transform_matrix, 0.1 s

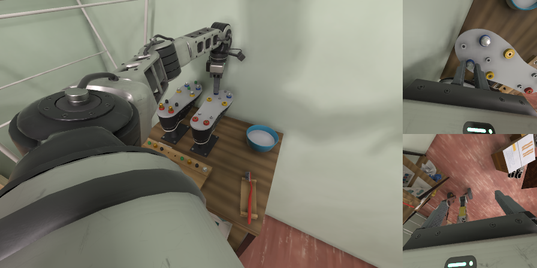R 379 -270 263, 0 0 -100, 0 -100 0, 110. L 483 582 178, 0 0 -100, -69 -72 0, 20. Base. Head 58 44. Camera 84 69 531, 38 61 -69, 85 -53 0
right matrix: 1.000 0.000 0.000 0.379 0.000 -1.000 0.000 -0.270 0.000 0.000 -1.000 0.263; gripper: 0.110
left matrix: 0.725 -0.689 0.001 0.483 -0.689 -0.725 0.001 0.582 -0.001 -0.001 -1.000 0.178; gripper: 0.020
base: 0.000 0.000 0.000
head: 1.010 0.768

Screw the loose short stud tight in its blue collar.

left matrix: 0.725 -0.689 0.001 0.482 -0.689 -0.725 0.001 0.582 -0.001 -0.001 -1.000 0.178; gripper: 0.000
